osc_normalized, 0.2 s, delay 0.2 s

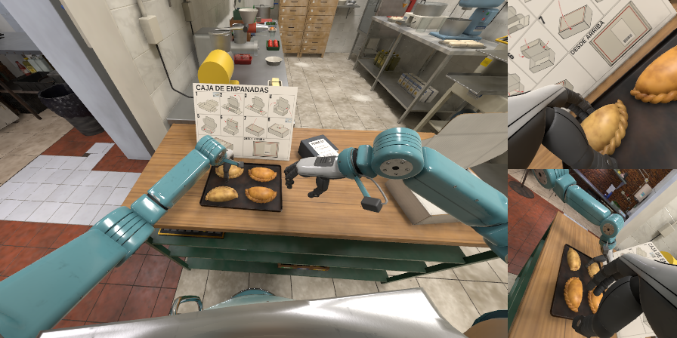R 367 -158 172, 7 8 -99, 57 82 11, 45, tips 15 17 124, 21 76 126, 5 77 125. L 577 57 21, -6 1 -100, -99 15 6, 72, tips 15 -3 125, 21 -90 125, 4 -90 125. Base. Camera 120 -7 558, 65 -6 -76, -9 -100 0

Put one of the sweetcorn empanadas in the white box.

[0.000, 0.000, 0.000, 0.000, 0.000, 0.000, 0.08, 0.000, 0.000, 0.000, 0.000, 0.000, 0.000, 0.000, 0.000, 0.000, 0.004, -0.002, 0.004, 0.000, 0.000, 0.000, 0.07, 0.001, -0.053, 0.003, 0.000, 0.042, 0.000, 0.000, 0.032, -0.001, 0.000, 0.000, 0.000]
